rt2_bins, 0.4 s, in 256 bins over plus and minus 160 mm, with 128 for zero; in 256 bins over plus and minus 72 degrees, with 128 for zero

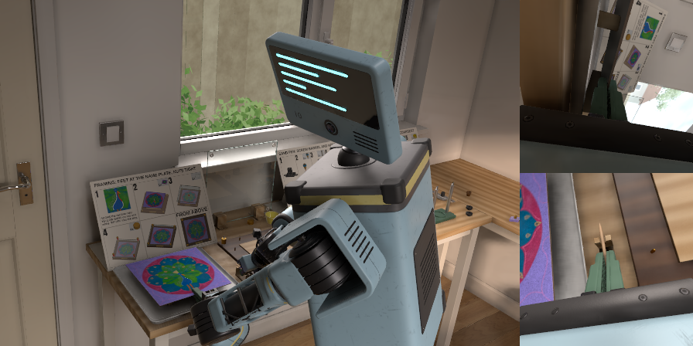R 434 -285 33, 56 -33 -76, -51 -86 -1, 3. L 504 -95 36, 86 -51 0, 0 0 100, 2. Base. Camera -225 1165 1051, 37 -85 -38, -90 -43 8

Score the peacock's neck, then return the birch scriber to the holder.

0 128 128 128 128 128 129 155 128 128 128 128 128 128 255 128 128 128
